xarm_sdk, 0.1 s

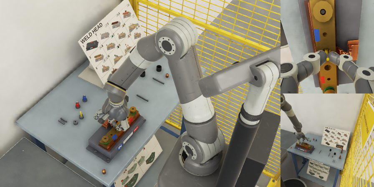R 458 -85 114, 8 -4 -100, 96 -27 9, 0, tips 0 -12 175, 30 95 177, 0 10 178, -30 95 176. Camera -69 748 1446, 29 -59 -75, -89 -45 0
arm.set_servo_cartesian([458.2, -84.8, 114.2, 175.0, 1.1, 73.9])
arm.set_gripper_position(0)
arm.move_thumb(0.0, -12.1, 175.0)
arm.move_index(30.3, 94.8, 176.6)
arm.move_middle(0.0, 10.3, 177.5)
arm.move_ring(-30.3, 94.9, 176.3)

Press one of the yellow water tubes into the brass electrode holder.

arm.set_servo_cartesian([458.2, -84.9, 115.4, 175.0, 1.1, 73.9])
arm.move_thumb(0.0, -12.8, 175.1)
arm.move_index(30.3, 94.7, 176.7)
arm.move_middle(0.0, 10.4, 177.6)
arm.move_ring(-30.3, 94.8, 176.4)
